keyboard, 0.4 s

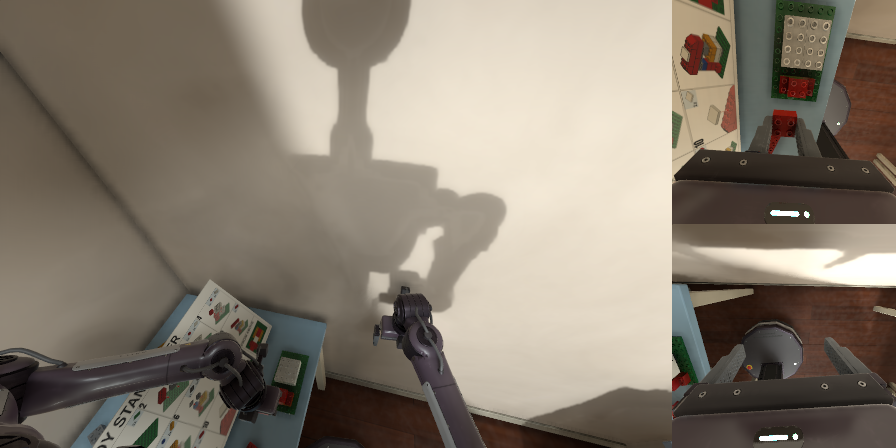R 178 725 267, 0 100 0, 99 0 -10, 110. L -188 762 126, 0 100 0, 98 0 -18, 30. Base. Camera 872, 0 68 73, 100 0 0

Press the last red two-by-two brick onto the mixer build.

L> d26 f22 w30 x12
